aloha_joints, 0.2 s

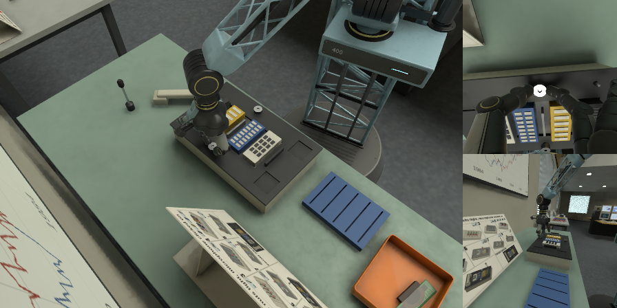R joints -3 39 -34 104 30 46 66, 670 -246 101, 0 0 -100, -38 -92 0, 22, tips 0 -24 173, 30 126 156, 0 21 178, -30 126 156. Torso joints 482. Base. Camera 1115 102 899, -46 -30 -84, -50 87 -3
[-0.059, 0.678, -0.599, 1.813, 0.517, 0.808, 1.160, 0.14, 0.000, -0.024, 0.173, 0.030, 0.126, 0.156, 0.000, 0.021, 0.178, -0.030, 0.126, 0.156, 0.482, 0.000, 0.000, 0.000]

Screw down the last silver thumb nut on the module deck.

[-0.137, 0.714, -0.708, 1.811, 0.600, 0.844, 1.536, 0.05, 0.000, -0.018, 0.173, 0.030, 0.126, 0.155, 0.000, 0.009, 0.173, -0.030, 0.126, 0.156, 0.482, 0.000, 0.000, 0.000]
